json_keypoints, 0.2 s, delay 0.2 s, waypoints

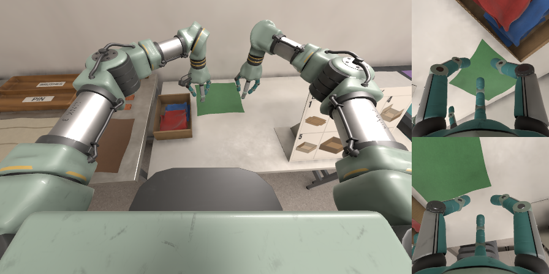R 647 -189 934, 2 3 -100, -72 -69 -3, 44, tips 0 -30 146, 26 15 147, -26 15 147. L 623 24 936, 3 -2 -100, 27 96 -2, 44, tips 0 30 147, 26 -15 147, -26 -15 147. Base. Head 0 57. Camera 99 -1 1381, 54 0 -84, 0 -100 0
{"right": {"points": [644.5, -192.2, 1054.2, 669.7, -166.6, 935.4, 623.7, -210.6, 933.2], "thumb": [0.0, -30.0, 146.3], "index": [25.8, 15.2, 146.8], "middle": [-25.6, 15.0, 146.7]}, "left": {"points": [619.5, 26.7, 1055.8, 631.4, 54.3, 935.4, 613.9, -6.8, 936.4], "thumb": [0.0, 30.1, 146.5], "index": [25.9, -14.7, 147.1], "middle": [-25.5, -14.8, 147.0]}, "base": [0.0, 0.0, 0.000], "head": [-0.002, 0.994]}

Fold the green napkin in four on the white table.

{"right": {"points": [644.1, -191.3, 1033.5, 669.5, -166.3, 914.6, 623.4, -210.4, 912.6], "thumb": [0.0, -30.1, 146.3], "index": [25.8, 15.4, 146.7], "middle": [-25.7, 15.4, 146.7]}, "left": {"points": [618.7, 26.8, 1035.4, 631.3, 54.3, 915.0, 613.6, -6.7, 916.0], "thumb": [0.0, 30.2, 146.5], "index": [26.0, -14.7, 147.0], "middle": [-25.7, -14.8, 147.0]}, "base": [0.0, -0.2, -0.001]}
